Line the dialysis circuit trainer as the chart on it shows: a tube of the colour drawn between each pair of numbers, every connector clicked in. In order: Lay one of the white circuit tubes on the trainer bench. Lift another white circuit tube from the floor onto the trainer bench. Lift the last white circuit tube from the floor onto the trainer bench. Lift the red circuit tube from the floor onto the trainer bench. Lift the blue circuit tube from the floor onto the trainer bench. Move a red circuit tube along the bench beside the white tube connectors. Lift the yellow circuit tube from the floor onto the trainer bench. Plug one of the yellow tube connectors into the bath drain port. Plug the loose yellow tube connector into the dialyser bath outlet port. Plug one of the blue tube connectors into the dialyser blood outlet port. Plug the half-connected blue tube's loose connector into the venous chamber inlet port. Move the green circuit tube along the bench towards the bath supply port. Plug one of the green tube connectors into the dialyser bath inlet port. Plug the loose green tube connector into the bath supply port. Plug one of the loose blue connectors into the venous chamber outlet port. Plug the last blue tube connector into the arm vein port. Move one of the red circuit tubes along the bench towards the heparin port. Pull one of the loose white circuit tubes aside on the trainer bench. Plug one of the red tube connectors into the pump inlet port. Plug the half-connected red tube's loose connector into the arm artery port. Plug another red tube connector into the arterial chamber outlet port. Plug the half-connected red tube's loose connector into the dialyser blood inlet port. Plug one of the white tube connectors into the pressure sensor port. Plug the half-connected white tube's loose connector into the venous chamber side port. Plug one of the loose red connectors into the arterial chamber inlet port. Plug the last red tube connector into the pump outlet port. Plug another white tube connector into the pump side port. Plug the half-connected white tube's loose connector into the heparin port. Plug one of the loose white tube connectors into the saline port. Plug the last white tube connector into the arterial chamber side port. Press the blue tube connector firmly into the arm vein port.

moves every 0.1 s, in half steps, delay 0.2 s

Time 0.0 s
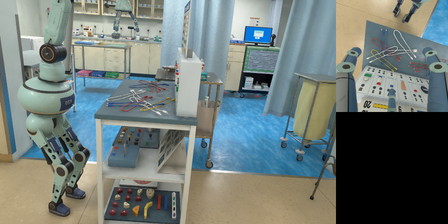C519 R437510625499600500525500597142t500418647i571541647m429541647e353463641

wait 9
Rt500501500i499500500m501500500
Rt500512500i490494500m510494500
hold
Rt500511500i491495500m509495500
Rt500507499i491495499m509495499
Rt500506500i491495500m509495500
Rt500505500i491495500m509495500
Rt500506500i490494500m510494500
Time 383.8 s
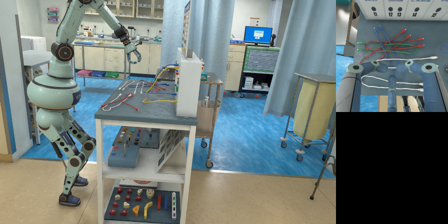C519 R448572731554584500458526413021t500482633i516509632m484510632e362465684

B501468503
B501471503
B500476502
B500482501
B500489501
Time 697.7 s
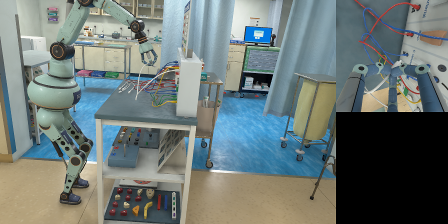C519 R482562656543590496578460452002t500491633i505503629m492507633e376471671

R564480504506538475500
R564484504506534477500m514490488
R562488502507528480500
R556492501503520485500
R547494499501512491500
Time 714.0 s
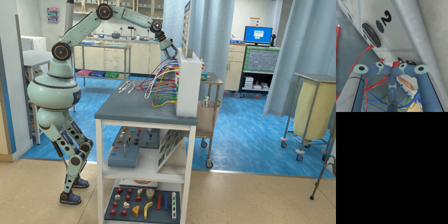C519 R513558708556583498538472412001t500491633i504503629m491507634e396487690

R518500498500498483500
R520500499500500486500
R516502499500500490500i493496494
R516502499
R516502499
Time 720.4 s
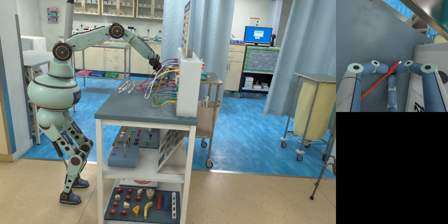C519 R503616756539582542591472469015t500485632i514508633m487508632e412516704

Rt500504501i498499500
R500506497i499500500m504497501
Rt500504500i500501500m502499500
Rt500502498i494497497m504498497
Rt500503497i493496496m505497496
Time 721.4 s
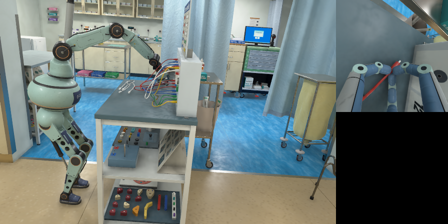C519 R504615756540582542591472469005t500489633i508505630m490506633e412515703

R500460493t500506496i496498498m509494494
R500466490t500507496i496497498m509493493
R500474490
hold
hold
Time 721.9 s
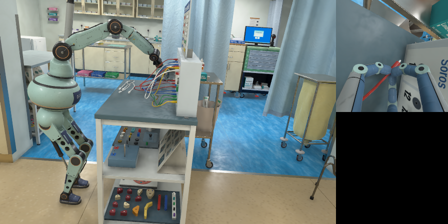C519 R503606753540582542591472469002t500490633i505503629m491507633e409509701

hold
R493488500
R484476498
R478462497498504503500
R475454494497508508500
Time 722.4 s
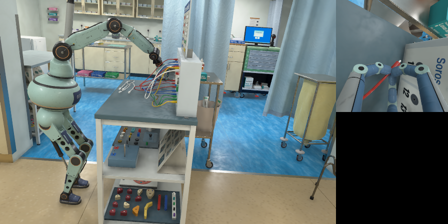C519 R502603753540582542591472469002t500490633i505503629m491507633e407506701

R473444490494514515500t500508495i495497497m510492492
R474438484492520521500
R476432478487528525500t500509494i494496496m512492491
R480426473483536524500t500510493i492495494m513491489
R483422468483542517500t500511492m514490488
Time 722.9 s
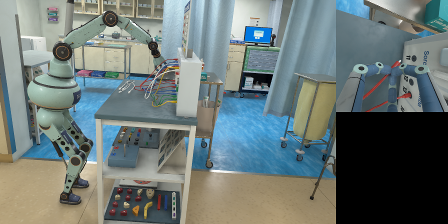C519 R495587749533589530588482457002t500490633i505503629m491507634e401496700

R487422466485544507500
R494420464490544493500i492495494
R501426464496542482500
R513432465500540476500
R526442467504536471500
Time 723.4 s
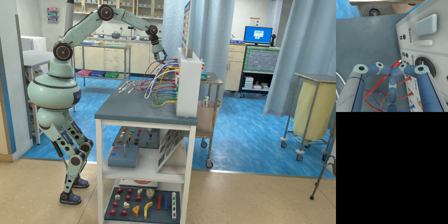C519 R492569740537592509568479430001t500490633i505503629m491507634e394488700

R541454473505530469500
R553464481507524473500
R553480488504516483500
R549490493501508491500
R537496497t500509494i493496496m512491490
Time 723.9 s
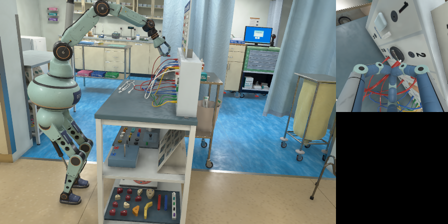C519 R504555733560580499539470413001t500490633i505503629m491507634e390483698

R523498499t500508494i495497497m510492491
R512498501
hold
R500500500
hold
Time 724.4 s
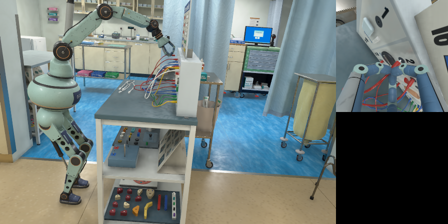C519 R510554733562579499537469412001t500490633i505503630m491507634e393487699

hold
R501502498
R502506497500502500500
R502510494
R503510492499502502500
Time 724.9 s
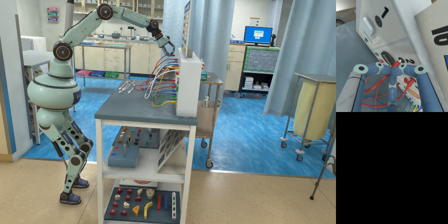C519 R510555732562579498537469412001t500490633i505503630m491507634e393487699

R504510491500502503500
R506512492502504504500
R507510493500504503500
R509506494500502503500
R512502496
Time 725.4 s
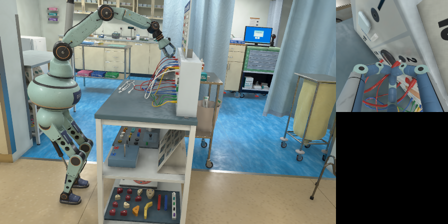C519 R512558730560580497535470411001t500490633i505503630m491507634e395489699

R511502498
R510500500
R508500499t500509494i494496496m512492490
Rt500510493i493496495m513491489
Rt500511492i492495494m514490488
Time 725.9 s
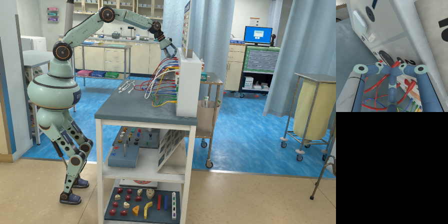C519 R513558730559581497535471411001t500490633i504503629m491507634e397491700

hold
hold
R506500499498500499500
R510502497497498493500
R514502498499496487500
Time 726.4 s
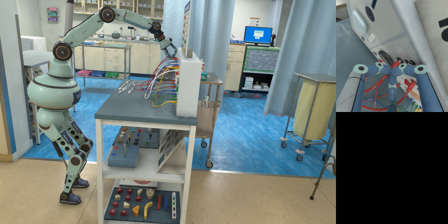C519 R514558730559580497535470411001t500490633i504503629m491507634e397491700

R516502499500498486500
R518500498501500488500
R518502498500500493500
R516502499499500494500
R516502499
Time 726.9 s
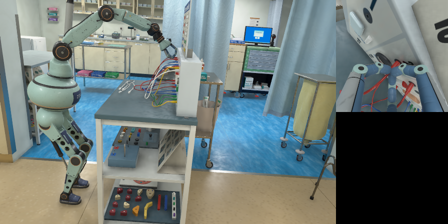C519 R515558730567575497534467412001t500490633i504502629m491506634e396490699

hold
R510502497
R504502498
R501504498
R498502499
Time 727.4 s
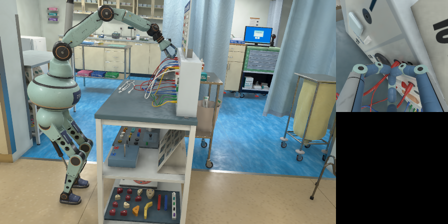C519 R515558730568574497533466412001t500489633i504502629m491506634e396490699

hold
hold
Rt500511493i493496495m513492489
Rt500509494i495497497m511493491
Rt500505495i499499498m507495493
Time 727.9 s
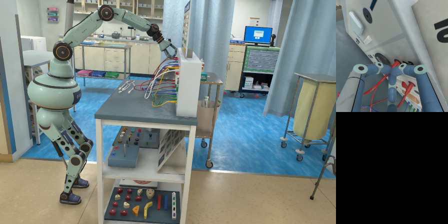C519 R515558730568573497533466412001t500490634i504503629m491506634e395489699

R501502498t500497498i506503502m499499497
Rt500492500i511506503m494502499
R498500499t500491500i512507503m492503499
R496498499i511507503
R493498500t500498500i505503502
R489496502i504502502m499501501
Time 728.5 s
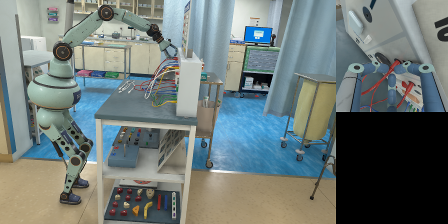C519 R515558729568573497533466412019t500481633i514508631m485508632e395488699

R484494501
R480488501i499500500
R474482501
R461478499
R446480493498494503500
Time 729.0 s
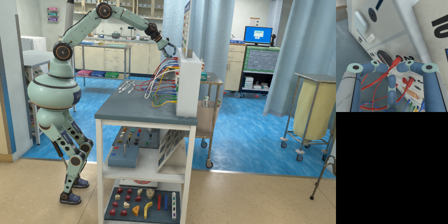C519 R511556729568573497533466412022t500482633i517510633m484509633e392486698

R432488486490480510500
R423498477483466517500
R429510472481458521500
R438518470479454522500
R446524472478454524500
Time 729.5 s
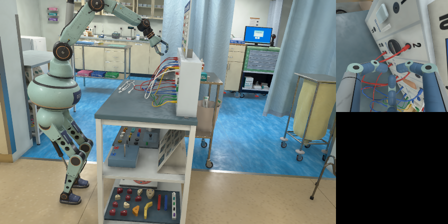C519 R494553726562578502550462422021t500482633i516510633m484509633e381475693

R452526474478454524500
R458528473477452523500
R461528472477452523500
R462528473478452524500
R464530475477452525500
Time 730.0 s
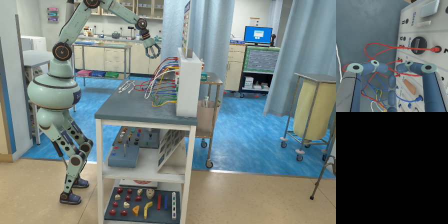C519 R479561718541591508587464465021t500482633i516510633m484509633e376472687

R466530476477452523500
R466530476477452523500
R467530477477452523500
R470532476477452523500
R470532476477452523500
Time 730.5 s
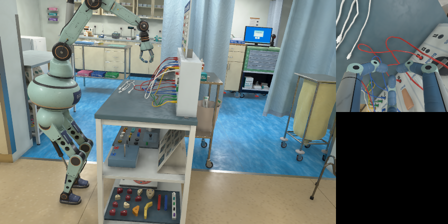C519 R469569710518598501597482514021t500482633i516510633m484509633e380474687

R470532476477452523500
R469534478477452523500
R469534478477452523500
R469536475477452523500
R470536476476454520500
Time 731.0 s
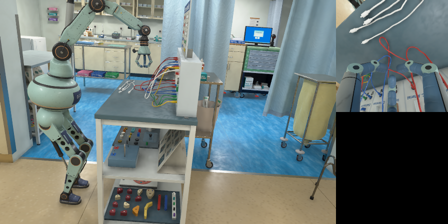C519 R460578703501599483581509558021t500482633i516510633m484509633e385477690

R469540475475452521500
R467542474477452523500
R465544473477452523500
R464548472477454523500
R465550470478456521500
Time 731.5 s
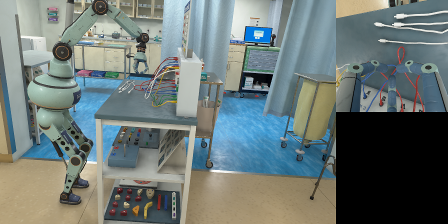C519 R451589696494592461544537582021t500482633i516510633m484509633e388481694

R468552470479458519500
R471552472482464514500
R477548477487472511500
R484540481493484507500
R490530486498494503500
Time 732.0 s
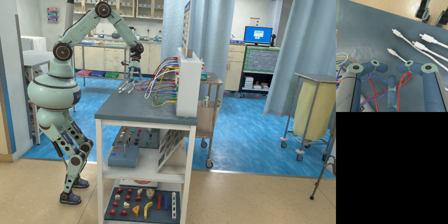C519 R443602687497583444506556583021t500482633i516510633m484509633e392485697

R496518492499498502500
hold
hold
hold
hold
R501500498
